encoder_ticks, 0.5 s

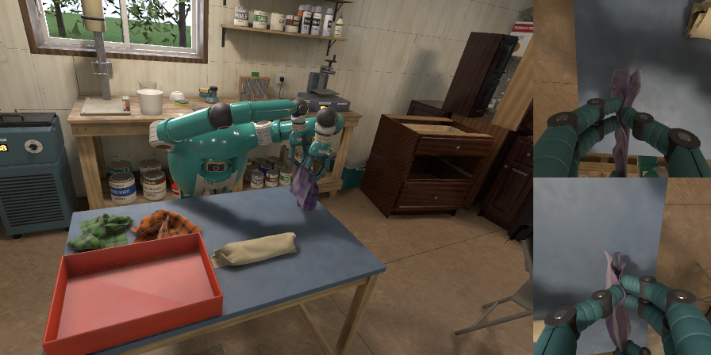R joints 157 3 -79 56 113 -87 -5, 390 276 190, 14 12 -98, -4 99 12, 0, tips 0 -6 143, 12 7 144, -12 6 145. L joints 130 83 -69 98 -70 108 -41, 502 280 192, -1 1 -100, 2 -100 -1, 0, tips 0 7 143, 12 -8 145, -12 -8 145. Torso joints 321. Base. Camera 1330 -352 689, -79 40 -46, 40 91 11
3838,2086,1145,2683,3337,1056,1996,0,0,-6,143,12,7,144,-12,6,145,3528,2988,1258,3157,1252,3280,1585,0,0,7,143,12,-8,145,-12,-8,145,321,0,0,2048

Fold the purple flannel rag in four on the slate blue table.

3827,2097,1148,2765,3209,1068,2055,0,0,10,134,12,-5,139,-12,-9,138,3538,2999,1272,3191,1201,3238,1596,0,0,-10,134,12,6,139,-12,7,138,321,0,0,2048
